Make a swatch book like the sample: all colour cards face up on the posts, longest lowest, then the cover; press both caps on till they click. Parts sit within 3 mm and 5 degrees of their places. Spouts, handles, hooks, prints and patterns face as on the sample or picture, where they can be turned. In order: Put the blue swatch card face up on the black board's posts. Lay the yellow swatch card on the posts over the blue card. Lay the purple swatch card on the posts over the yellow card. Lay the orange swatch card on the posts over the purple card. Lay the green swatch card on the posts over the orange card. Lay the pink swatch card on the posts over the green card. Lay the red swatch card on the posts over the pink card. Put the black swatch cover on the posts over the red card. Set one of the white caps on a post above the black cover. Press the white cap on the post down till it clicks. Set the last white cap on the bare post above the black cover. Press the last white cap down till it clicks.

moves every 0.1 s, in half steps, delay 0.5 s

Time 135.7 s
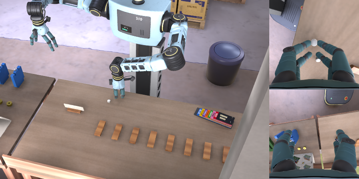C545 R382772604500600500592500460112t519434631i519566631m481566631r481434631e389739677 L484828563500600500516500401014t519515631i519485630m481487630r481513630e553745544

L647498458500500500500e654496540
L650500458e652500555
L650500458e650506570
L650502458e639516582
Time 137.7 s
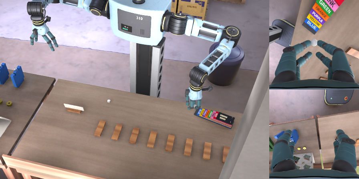C545 R382772604500600500592500460112t519434631i519566631m481566631r481434631e389738677 L585819530499600500516500401014t519515631i519485630m481487630r481513630e629752594

L597514475
L572514481
L544512489
L525510494
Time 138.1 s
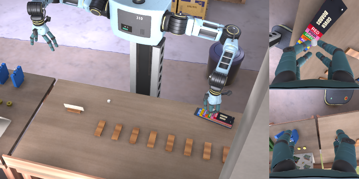C545 R383772604500600500592500460112t519434631i519566631m481566631r481434631e389738677 L608819523498600500516500401014t519515631i519485630m481487630r481513630e630753596

hold
hold
hold
hold
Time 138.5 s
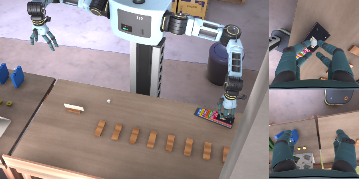C545 R383772603500600500592500460112t519434631i519566631m481566631r481434631e389738677 L622821519499600500516500401014t519515631i519485630m481487630r481513630e629752593

hold
hold
L498498503
hold
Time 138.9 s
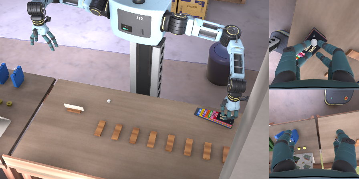C545 R383772603500600500592500460112t519434631i519566631m481566631r481434631e389738677 L624822518500600500516500401014t519515631i519485630m481487630r481513630e629752593

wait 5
L505500503
L510502503
L516502505
L516502505
L514504504
L510506503
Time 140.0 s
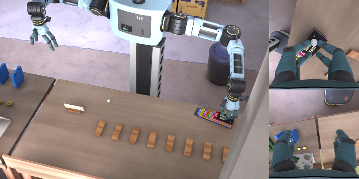C545 R383772603500600500592500460112t519434631i519566631m481566631r481434631e389738677 L624822518500600500516500401014t519515631i519485630m481487630r481513630e629752593

L505506503e499508497
L502508504
L501508503
L501508503
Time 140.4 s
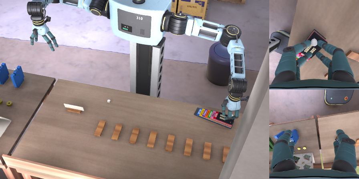C545 R383772603500600500592500460112t519434631i519566631m481566631r481434631e389738677 L626823519500600500516500401014t519515631i519485630m481487630r481513630e629752594

L499508502
L499506502
L499504502
hold
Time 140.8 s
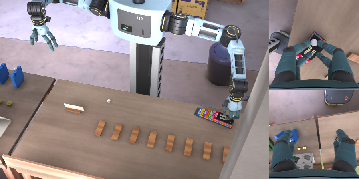C545 R383772603500600500592500460112t519434631i519566631m481566631r481434631e389738677 L627824519500600500516500401014t519515631i519485630m481487630r481513630e629753594

hold
hold
Li500501500
Lt500499500i500499500
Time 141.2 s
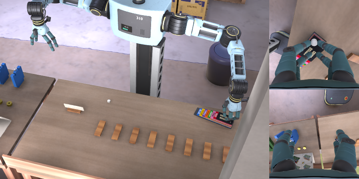C545 R383772603500600500592500460112t519434631i519566631m481566631r481434631e389738677 L627825519500600500516500401014t519515631i519485630m481487630r481513630e629753593

Lt500502500i500498500m500498500r500502500
Li500498500
Lt500502500m500498500r500502500
Lm500497500r500503500
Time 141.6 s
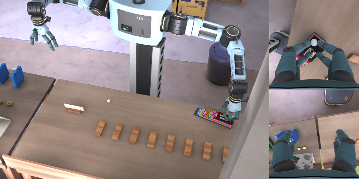C545 R383772604500600500592500460112t519434631i519566631m481566631r481434631e389738677 L627826519500600500516500401014t519515631i519485631m481487630r481513630e629753593

L501496503t500501500
L501490503t500501500r500503500
L501484503m500498501r500502501
L499480502i500499500
L499480502t500496501i500503501m500503501r500497501
L499484502t500499500i500502500m500502500r500499500
L499488502t500495499i500508498m500508498r500493498
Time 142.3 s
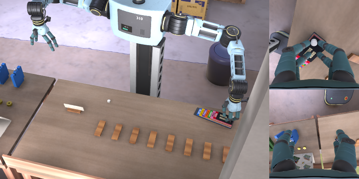C545 R383772603500600500592500460112t519434631i519566631m481566631r481434631e389738677 L627825519500600500516500401019t519517631i519482631m481483630r481516630e629753594

L501494503t500498499i500503499m500503499r500497499
Lt500495499i500506498m500507498r500493498
Lt500499500i500501500m500501500r500499500
Lt500497499i500505498m500506498r500495498
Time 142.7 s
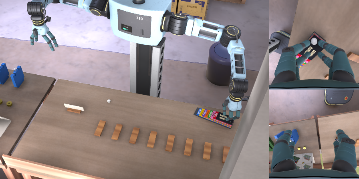C545 R383772604500600500592500460112t519434631i519566631m481566631r481434631e389738677 L627823519500600500516500401017t519516631i519483631m481483631r481517631e629753594

Lt500497501i500502502m500502502r500499502
hold
Li500501502m500501502r500499502
Lt500496500i500504500m500504500r500496500
